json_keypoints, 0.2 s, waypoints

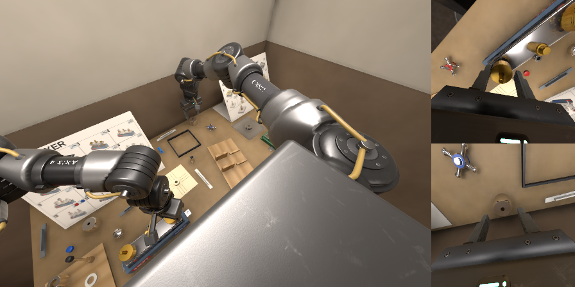R 696 -366 74, 14 0 -99, 0 100 0, 61. L 288 2 99, -5 4 -100, 78 63 -1, 50. Base. Camera 107 -49 642, 47 -40 -79, -65 -76 0
{"right": {"points": [679.2, -365.8, 193.3, 695.4, -406.5, 74.5, 695.6, -325.6, 74.3]}, "left": {"points": [294.1, -3.3, 219.2, 315.0, 23.7, 99.0, 260.7, -20.2, 100.0]}, "base": [0.0, 0.0, 0.000]}

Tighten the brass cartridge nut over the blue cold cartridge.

{"right": {"points": [679.0, -365.6, 193.7, 695.7, -406.1, 74.9, 695.4, -325.2, 74.8]}, "left": {"points": [285.0, 0.8, 221.7, 313.3, 21.2, 101.7, 253.9, -15.5, 101.8]}, "base": [0.0, 0.0, 0.001]}
